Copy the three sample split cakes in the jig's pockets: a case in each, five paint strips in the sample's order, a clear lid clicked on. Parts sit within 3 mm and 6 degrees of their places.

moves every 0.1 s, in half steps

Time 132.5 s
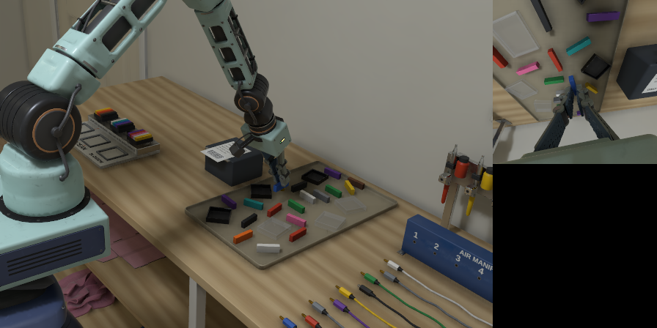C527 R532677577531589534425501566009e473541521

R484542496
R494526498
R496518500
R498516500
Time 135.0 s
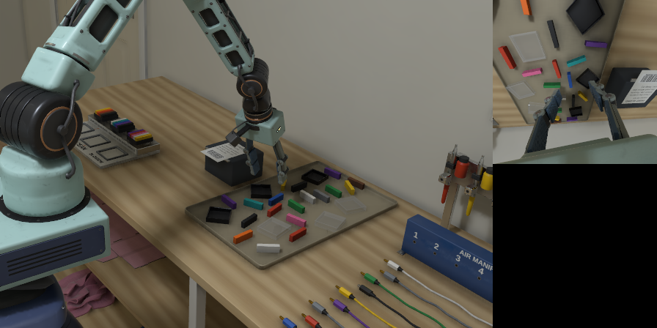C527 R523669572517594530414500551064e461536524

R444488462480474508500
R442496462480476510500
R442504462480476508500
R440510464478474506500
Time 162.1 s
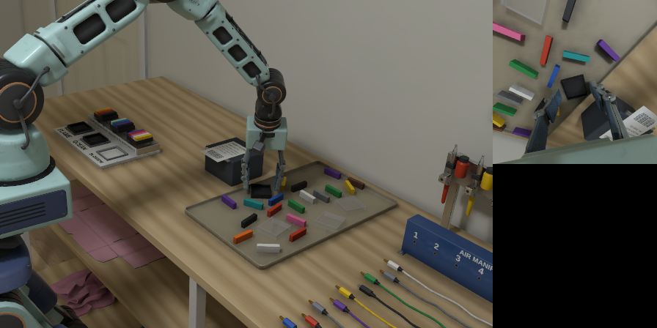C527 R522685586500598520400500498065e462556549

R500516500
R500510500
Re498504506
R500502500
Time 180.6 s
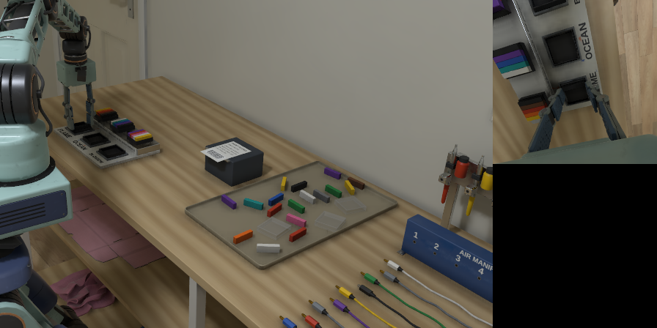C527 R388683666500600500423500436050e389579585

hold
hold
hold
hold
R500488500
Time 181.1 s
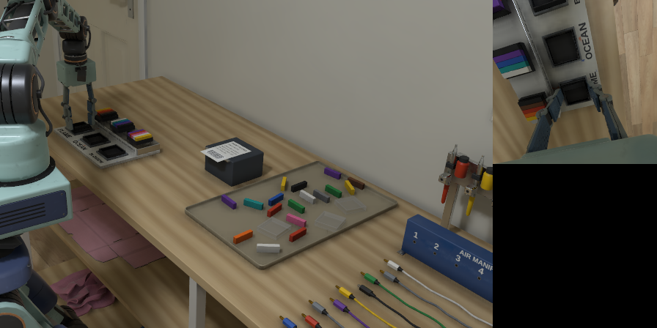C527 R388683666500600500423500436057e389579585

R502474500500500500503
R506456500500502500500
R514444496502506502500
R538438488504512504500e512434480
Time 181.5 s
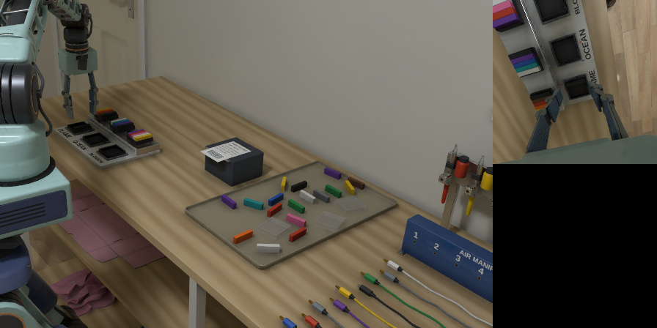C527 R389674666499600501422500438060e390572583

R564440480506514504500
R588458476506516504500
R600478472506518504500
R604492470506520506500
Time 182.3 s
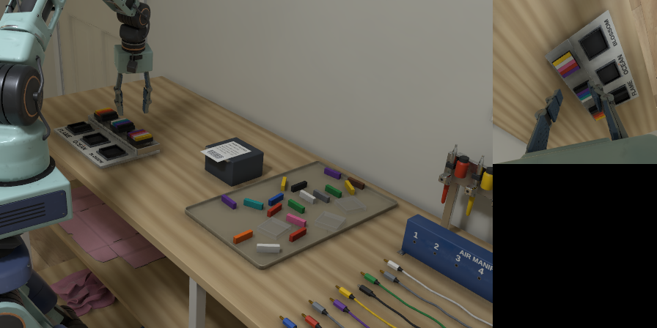C527 R433665653494599515407500464060e410550573

R604500468510522502500e546480480
R606500468510522502500e552482478
R606500468510522502500e556486478
R606500468512524502500e554488476
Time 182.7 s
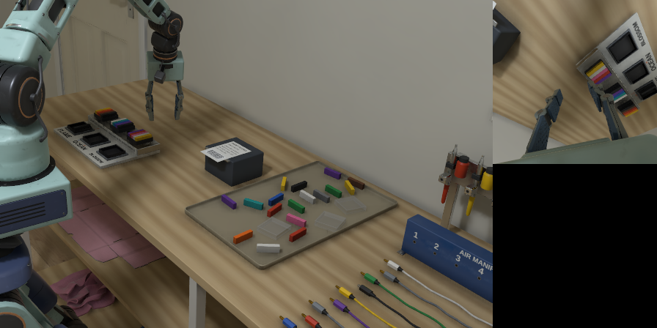C527 R456665645495597523402500480060e421546568

R602500468512524502500
R604500468510524502500
R604502468510524502500
R606502466512524500500
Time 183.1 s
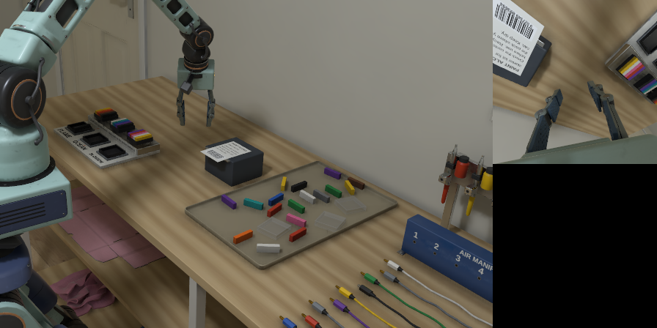C527 R479665638499595532400500499060e434545563

R604500466512524498500
R604500468512524498500
R606502468512526498500
R606502468512526498500e546512476
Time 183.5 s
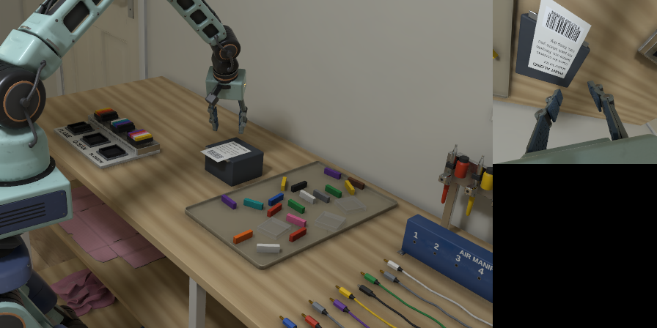C527 R501666630507591540402500518060e445546556

R606500466512524498500e546514476
R606500468512524496500
R604500468512524496500
R604500468512524496500
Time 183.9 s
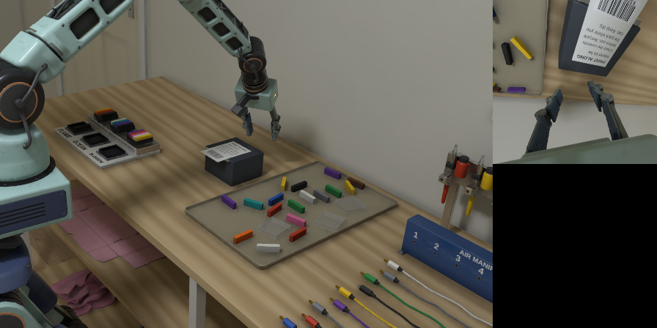C527 R525665623517587546406500535060e456550551

R606500468512524494500
R606502468510524494500
R604502468510522494500
R606500468510522494500
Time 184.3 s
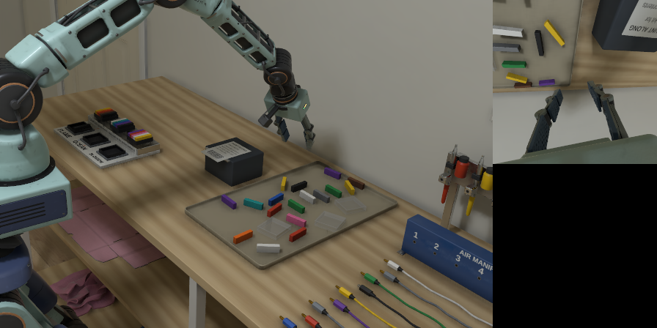C527 R548666615528583548414500551060e465556546

R606500468510522494500
R604500470510520492500
R604504470508520492500
R604514470508520494500e530568500
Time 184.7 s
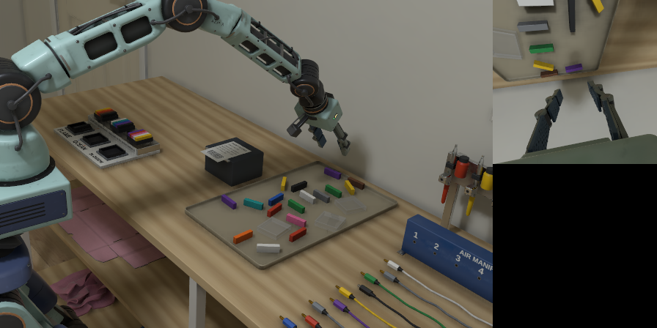C527 R571667608540578548423500564060e473567543

R596528474508518494500e530578498
R570542482506514492500
R546548488504512494500
R524540494502508496500
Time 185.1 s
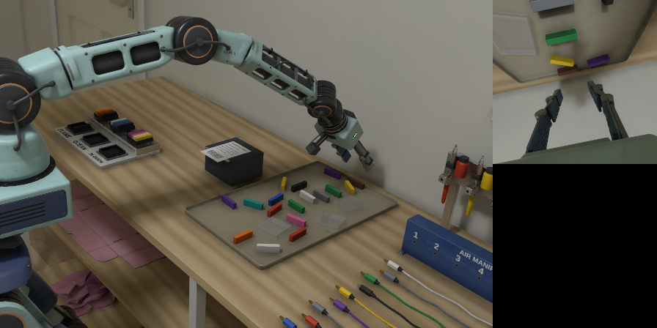C527 R585676604547575546430500571060e479583542

R510528498502506496500
R504514500
hold
hold
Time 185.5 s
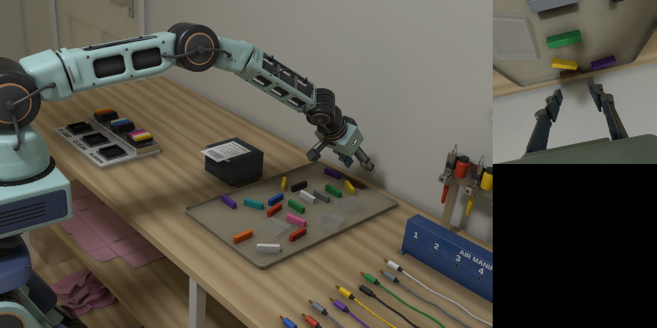C527 R586678604549574546431500573060e480586542

R498500500
hold
R500502500
R500514500
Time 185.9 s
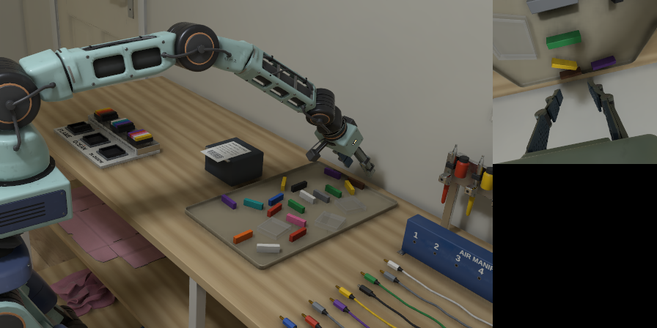C527 R586679604549574546431500572060e480586542

R502528500
R502530500500498500500
R502522500
R500516498
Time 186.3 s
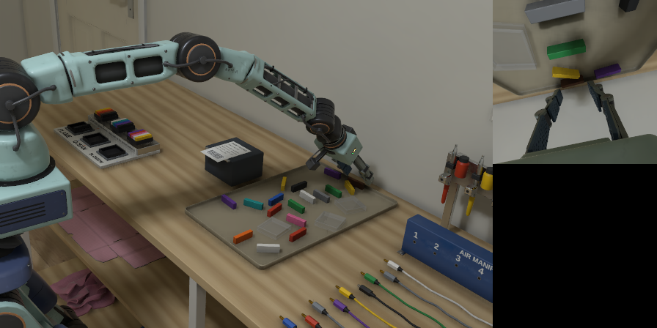C527 R586684604548574546430500572060e480591542

R500508500
R500506500
hold
hold
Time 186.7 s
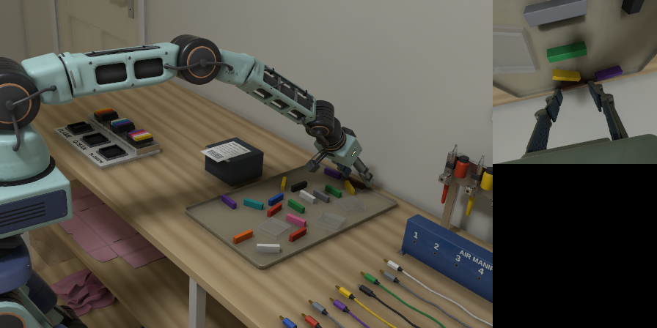C527 R586686604548574546430500572060e481592541

R500500500500500500486
hold
hold
hold
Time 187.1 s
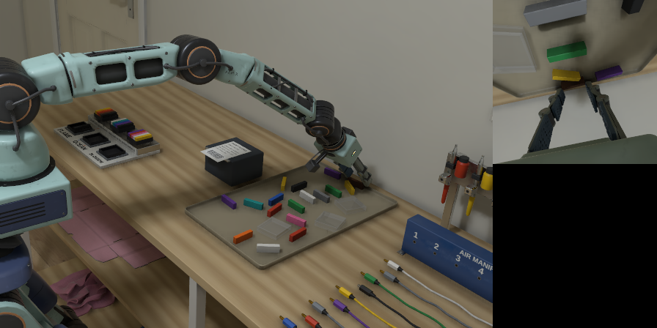C527 R586685604548574546430500572049e481592541

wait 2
R500492500500500500495
R500482500
R500462500500498500500
R496446500500496500500
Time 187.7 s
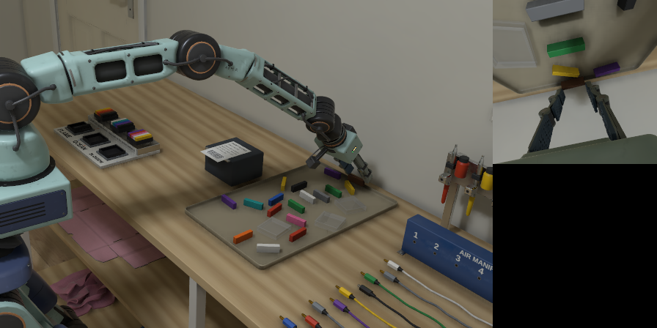C527 R586681604548574547430500571049e480589541

R484430502500492502500
R466424510500488502500
R442432516500484500500
R418448524498482500500
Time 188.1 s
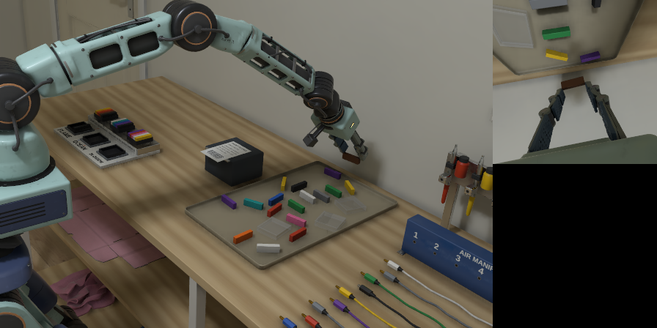C527 R579666606544574551424500565049e478572539

R402472528498482502500
R396490530500480502500
R396500530500480502500e486452478
R398500530500480502500e488462480
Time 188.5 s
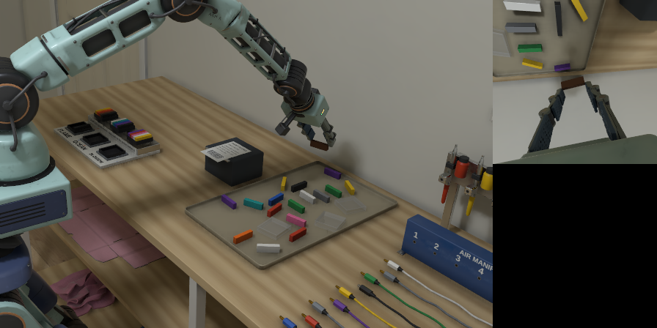C527 R557662613537574556416501554049e473557534

R396502532500478502500e492468476
R396502530500476502500e494474476
R398502528500476502500
R396502530500478502500
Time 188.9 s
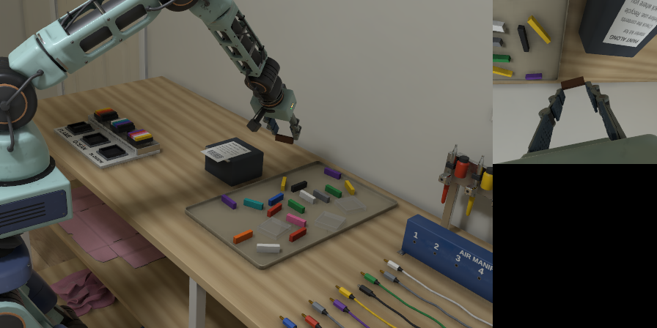C527 R534662620527574561408500539049e472551528

R398500530500478500500
R396500530500476500500
R396500530500476502500
R396502532500476502500
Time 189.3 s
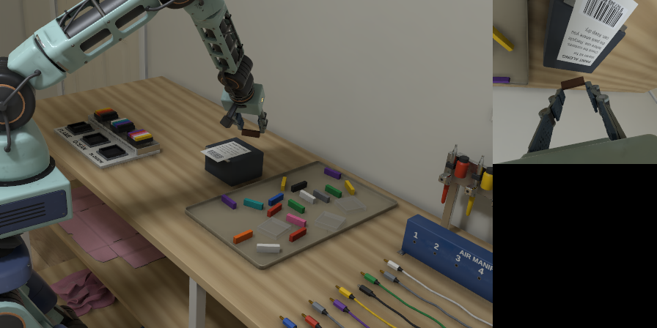C527 R511662627516574565403501523049e472549525

R396502532500476502500
R396502532500476502500
R398500530500476500500
R398500532500476500500
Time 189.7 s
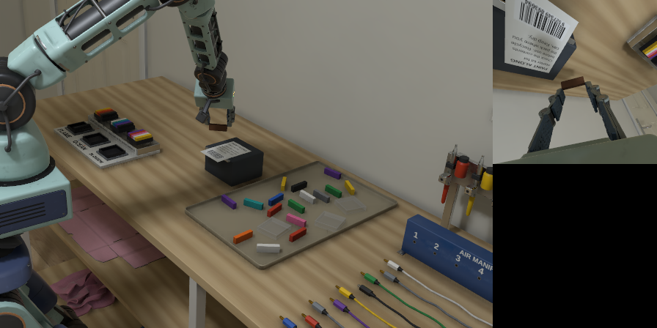C527 R488662634504574567400501505049e471549527

R396500532500474502500
R396500532500476502500
R396500532500476500500
R398500530500476500500
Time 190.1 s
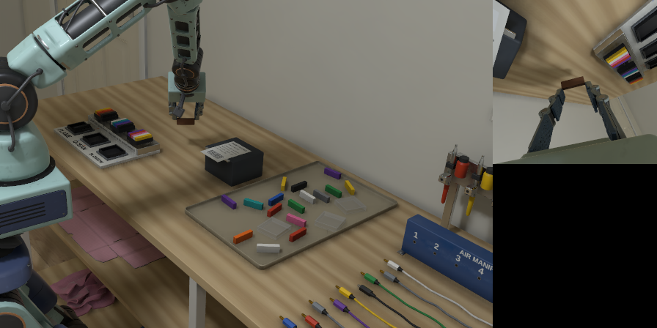C527 R466662641491575566401500487049e468548533

R398500532500476502500
R398500532500478500500e468498544
R396500532500478500500e464496546
R396500530500478500500e464498546
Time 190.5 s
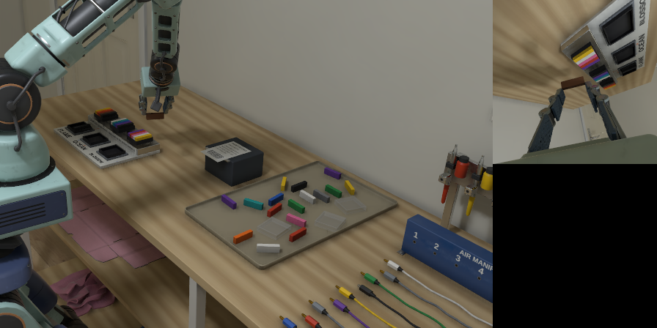C527 R443662648480575564405500470049e461548542

R398500532500478500500e460500548
R398500534500480500500e456502548
R398498532500480500500e452502548
R398498530500480500500e450502546
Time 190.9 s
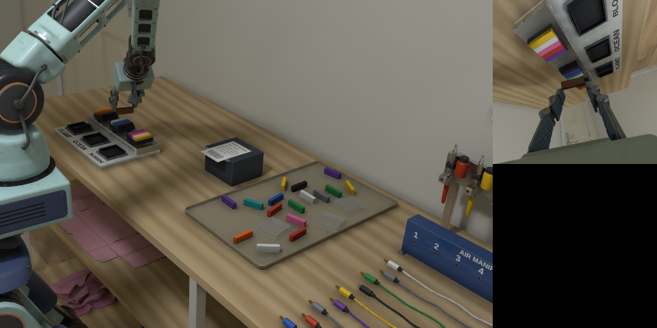C527 R420662656470575559411500455049e451548553

R398500532500482500500e446504546
R398506532500482500500e446510546
R404520530500482500500e452524548
R412538528502484500500e464538548
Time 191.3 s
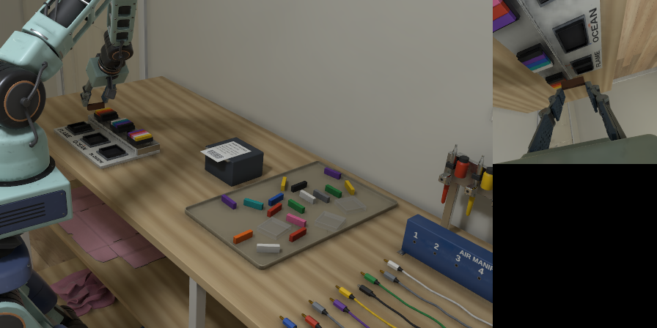C527 R401663662463575555417500444049e439551564

R436550520502488500500e484550542
R462554512500490500500
R484542506500494502500
R494526502502496502500
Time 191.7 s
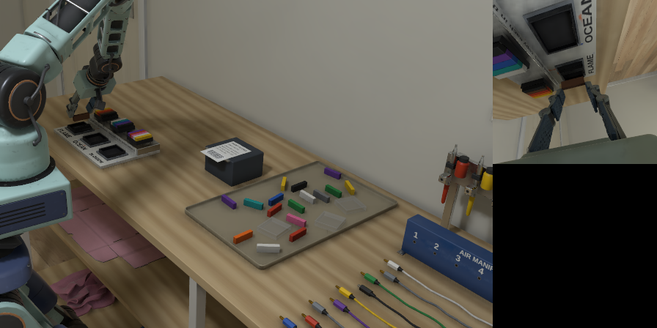C527 R388674666457575551423500436049e437560572

R500512500
R500504500
hold
hold
R500502500
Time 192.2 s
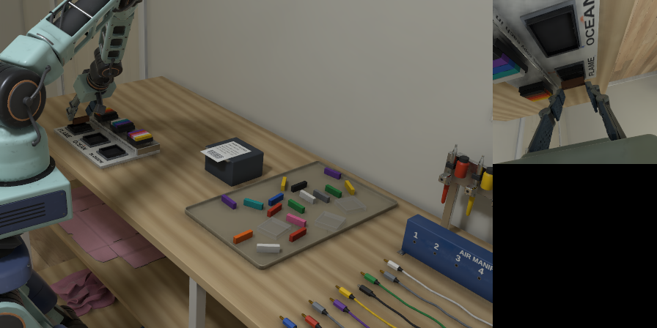C527 R388677666456574551424500435049e439563572

R498504498
R496508498
R498512500
R500516500
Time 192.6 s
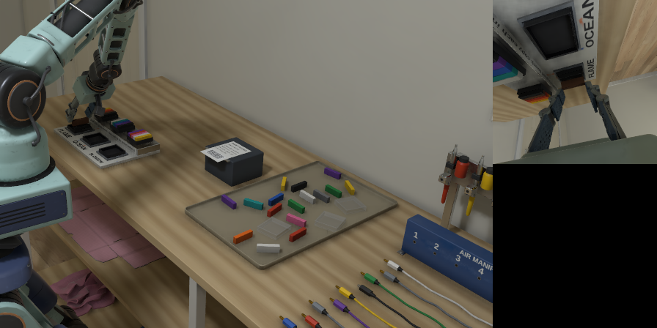C527 R388678666456574551424500435049e439564572

R502516500
R502512500500502498500
R500510500
R498510498
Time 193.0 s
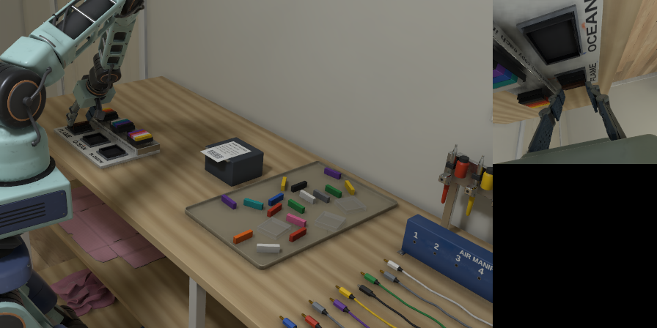C527 R388681666457574551423500436049e440566573

R500508500
R502504500
hold
hold
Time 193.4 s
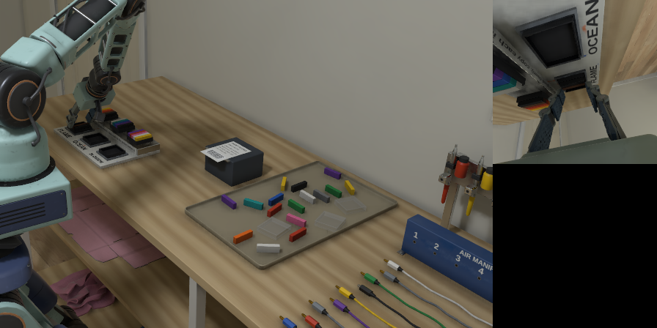C527 R388682666457574551423500436049e440567573

R500500500500500500510
R500500500500500500508
hold
hold
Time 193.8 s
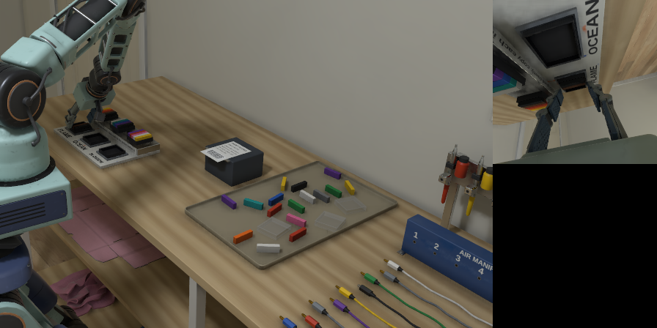C527 R388682666457574551423500436057e440567573

hold
hold
R500488500
R502474498500500500503
R506456496498498500500
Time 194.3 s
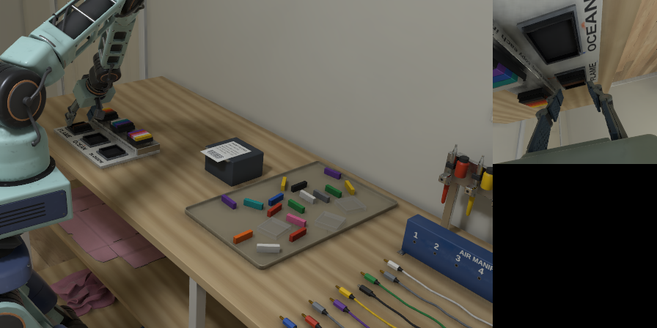C527 R388679666457574552423500436060e440565572

R514446490
R536444474498498498500
R562452456496498496500
R580468444496496496500e522450454
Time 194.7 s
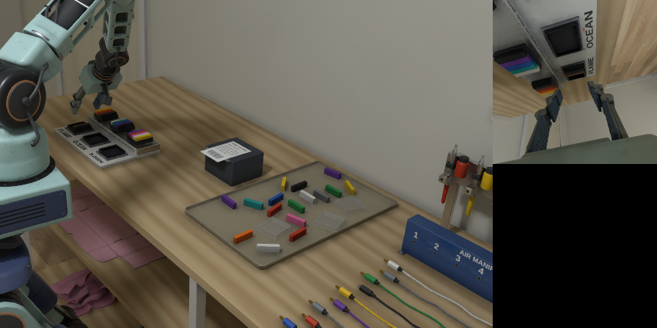C527 R396668660458576550424500435060e439552566

R588486438496496496500e530464456
R592496438494496498500
R592500438494494498500
R592502436494494496500
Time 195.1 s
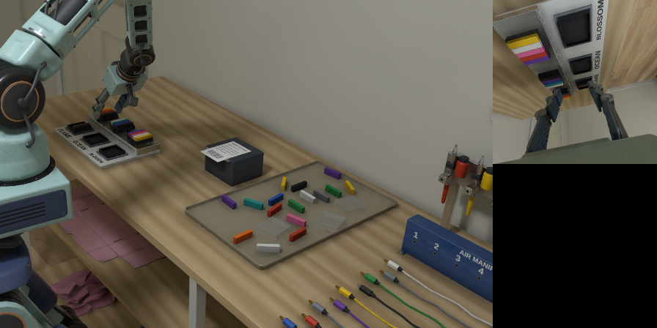C527 R415666646458579546426500433060e447546556

R590500436494496494500
R590500436494496494500
R592500436494494496500
R592500438494494496500e516490470
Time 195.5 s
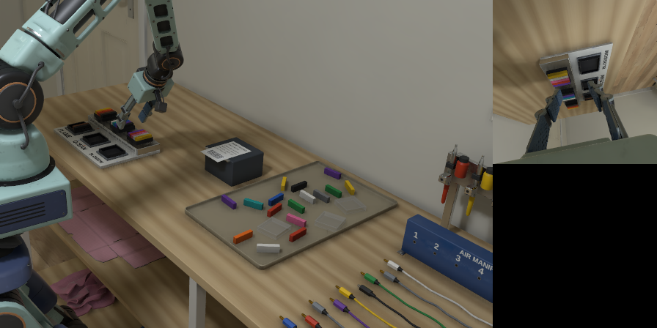C527 R433666634460581542428500431060e453542547

R592500438494496494500e512490472
R590500438494496494500e516492472
R592500436494494494500e518496474
R592500438494494494500e520500474
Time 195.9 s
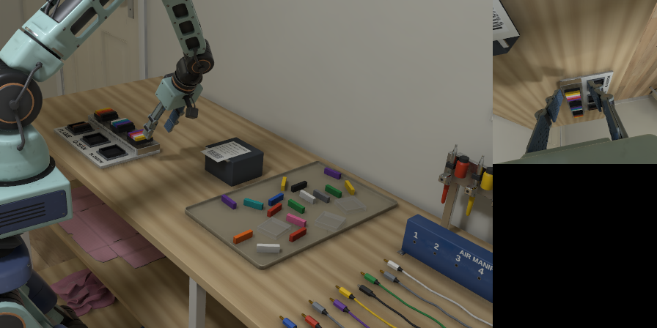C527 R455666618462585537431500427060e456541540

R590500438494496494500e520502476
R590500436494496494500e520504478
R590502436494496494500e522508478
R592502436496496494500e522510480
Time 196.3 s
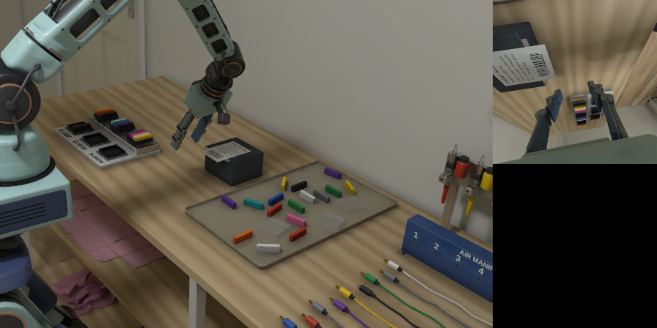C527 R475666604464588532433500425060e461541534

R590500438496494496500
R590498438494494494500
R590500438494496494500
R592500436496496494500
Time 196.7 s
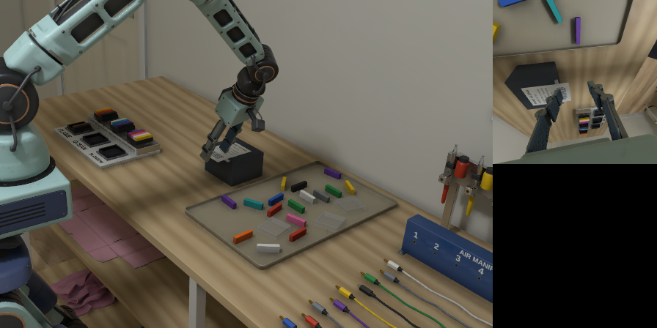C527 R495665590466590528437500423060e466545530

R592502436496496494500
R590502438496496494500
R590502438496498494500
R586516438496498496500
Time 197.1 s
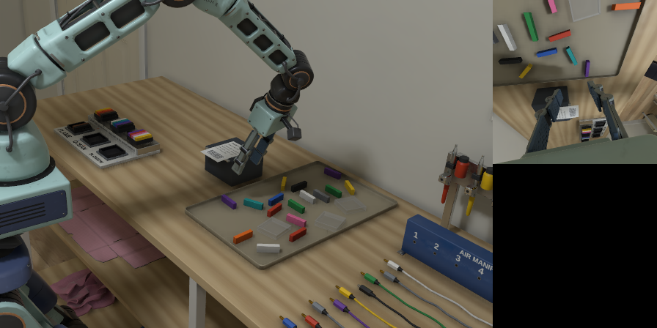C527 R515665575469592524439500421060e473551524

R580532442496496496500
R560546458
R538550474498498496500
R520542488e510528508
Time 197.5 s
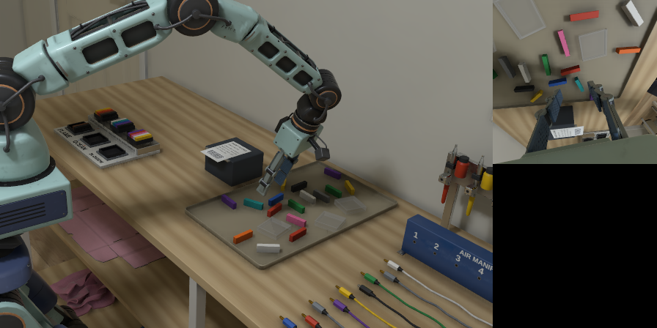C527 R527673566470593522440500420060e481562522

R508528496
R502514500
hold
R500500500500500498500
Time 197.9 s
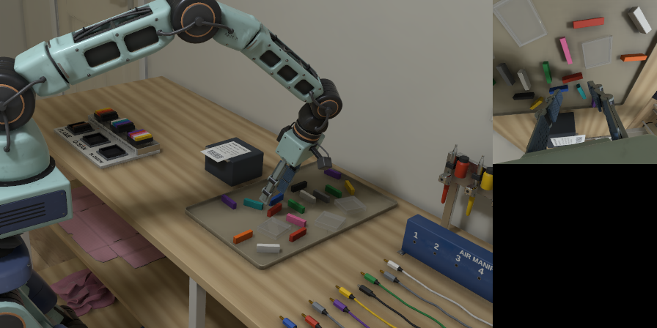C527 R529678565471593521441500419060e481565523

hold
hold
R500514502
R500526502
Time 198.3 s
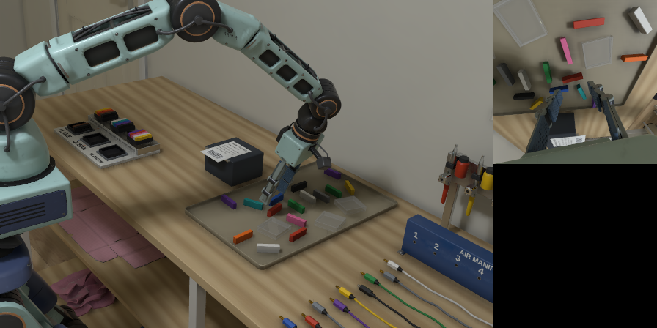C527 R529679565472593521441500419060e481565523

R498528502
R498522500
R500516500
R500510500
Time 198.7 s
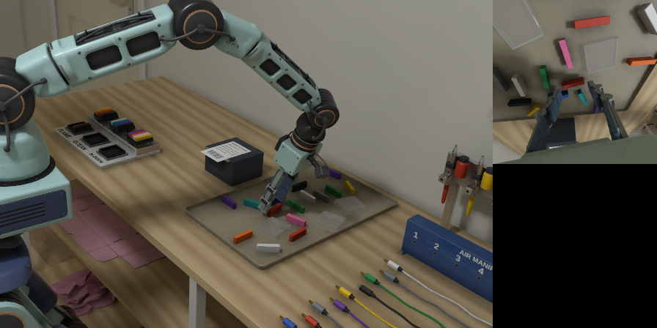C527 R529684565471593521441500419060e483568524

R500504500
R500502500
R500502500500500500486
hold
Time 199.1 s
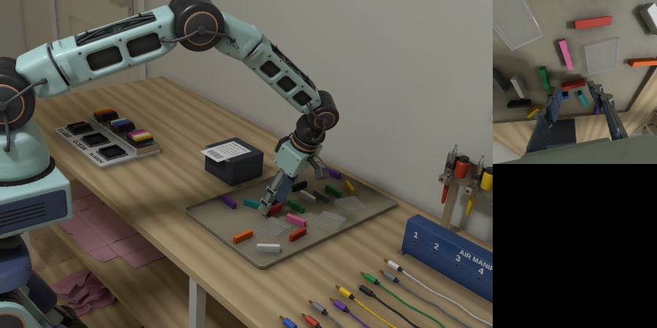C527 R529685565471593521441500419059e483569524

hold
hold
hold
R500500500500500500495
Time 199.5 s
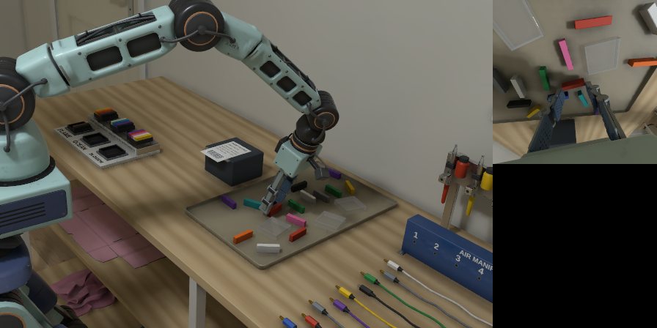C527 R529685565471593521441500419049e483569524

hold
hold
R500490500
R500480500
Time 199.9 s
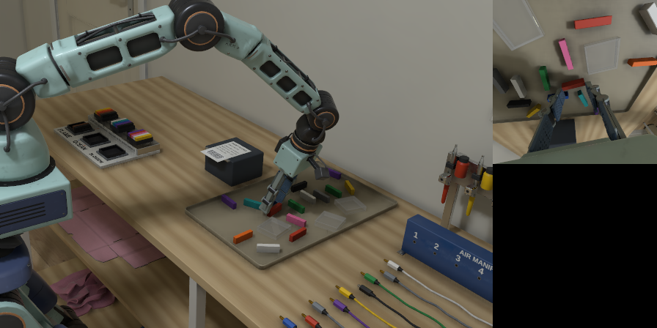C527 R529685565471593521441500419049e483568523

R500462500
R496446502
R484428512500502500500
R466422524498504502500
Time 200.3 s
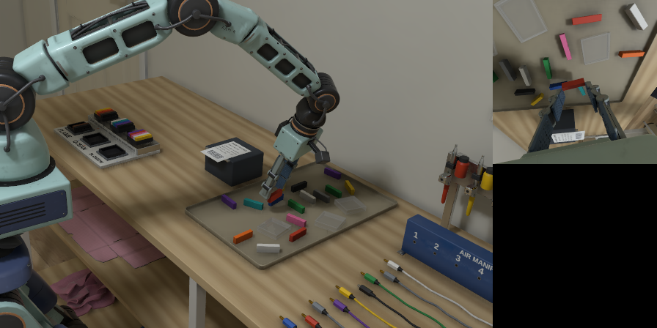C527 R528673566472593522440501420049e479560523

R444434540
R426452554500502502500
R414474560
R410490564500504500500e454458530
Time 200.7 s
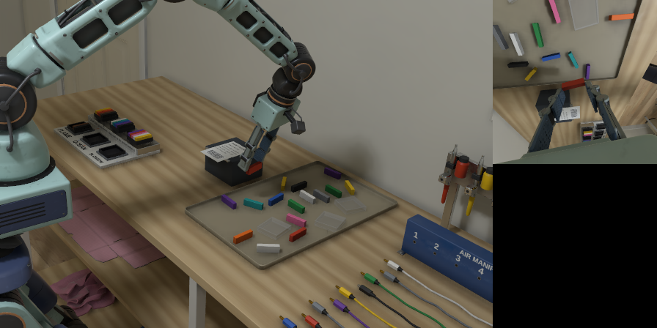C527 R512662577472593522438500421049e470547526

R412498564500504500500e456466532
R410498564500504502500
R410500564500504502500
R410500566500504500500
